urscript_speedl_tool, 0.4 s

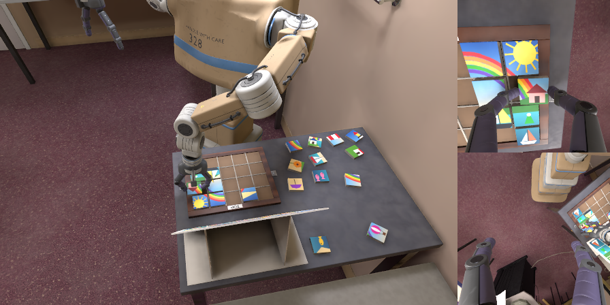R -385 426 838, 0 100 0, 82 0 -57, 126, tips 0 -74 146, 0 74 147. L -129 831 568, -6 100 -1, -98 -6 -17, 45, tips 0 31 146, 0 -31 146. Base. Camera 860, -1 75 66, 100 1 0

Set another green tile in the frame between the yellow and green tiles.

speedl(in_tool([0.000, 0.001, 0.000, 0.00, 0.00, 0.00]), a=5) # right
rq_move(0) # right
set_thumb([0.000, 0.000, 0.000]) # right
set_index([0.000, 0.000, 0.000]) # right
speedl(in_tool([0.003, 0.001, -0.017, 0.43, 0.00, 0.00]), a=5) # left
rq_move(150) # left
set_thumb([0.000, 0.029, 0.005]) # left
set_index([0.000, -0.040, 0.007]) # left
set_base([0.000, 0.000, 0.000])
